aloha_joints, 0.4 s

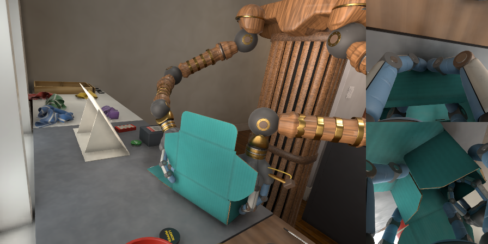R joints 42 59 -105 92 98 -47 -60, 610 57 916, -10 72 -69, -9 68 73, 94, tips 0 -54 177, 95 2 178, 0 60 179, -78 -2 178. L joints 66 64 -111 115 54 -83 -69, 556 272 895, 5 1 -100, 57 82 4, 17, tips 0 13 173, 13 0 173, -4 -24 170, -24 -3 170. Torso joints 476. Base. Camera 1061 598 1323, -57 -77 -29, -82 56 11
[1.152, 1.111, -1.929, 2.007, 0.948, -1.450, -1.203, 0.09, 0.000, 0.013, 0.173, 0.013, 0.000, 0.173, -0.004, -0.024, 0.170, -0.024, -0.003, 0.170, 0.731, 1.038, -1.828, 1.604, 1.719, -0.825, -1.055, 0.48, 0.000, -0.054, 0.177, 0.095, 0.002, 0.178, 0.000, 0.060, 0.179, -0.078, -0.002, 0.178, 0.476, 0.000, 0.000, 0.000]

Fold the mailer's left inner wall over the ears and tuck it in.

[1.156, 1.105, -1.938, 1.995, 0.942, -1.437, -1.210, 0.30, 0.000, 0.037, 0.177, 0.038, -0.002, 0.178, 0.001, -0.046, 0.179, -0.048, 0.002, 0.179, 0.723, 1.042, -1.830, 1.603, 1.712, -0.826, -1.052, 0.52, 0.000, -0.058, 0.179, 0.094, 0.003, 0.179, 0.000, 0.060, 0.179, -0.076, 0.001, 0.179, 0.476, 0.000, 0.000, 0.000]
